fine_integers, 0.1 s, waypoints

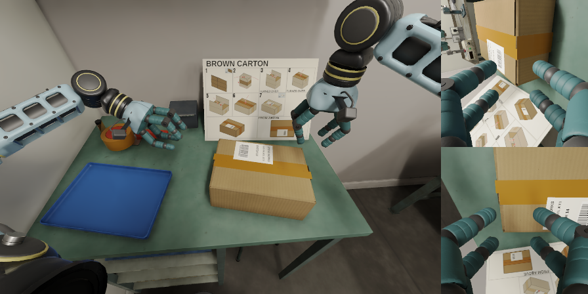R 496 -80 225, 0 0 -100, -15 99 0, 37, tips 19 -26 131, 19 27 131, -19 26 131, -19 -26 131. L 437 254 178, 13 -83 -54, -8 54 -84, 36, tips 19 26 131, 19 -26 131, -19 -26 131, -19 26 131. Base. Head 18 46. Camera 130 26 508, 66 22 -72, 31 -95 0
49575,-7980,22542,2385,-31309,-35,3688,1855,-2623,13093,1857,2685,13063,-1857,2611,13081,-1857,-2628,13088,43701,25447,17779,-2018,26902,-14644,3607,1863,2638,13130,1857,-2589,13064,-1857,-2613,13078,-1857,2576,13073,0,0,0,3172,7947

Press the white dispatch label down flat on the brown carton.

50359,-3022,19649,2392,-31350,-149,3725,1855,-2703,13117,1857,2695,13082,-1857,2617,13076,-1857,-2683,13106,43765,25535,17780,-1965,26863,-14794,3615,1863,2611,13036,1857,-2616,13066,-1857,-2623,13072,-1857,2611,13080,12,14,1,3238,7955
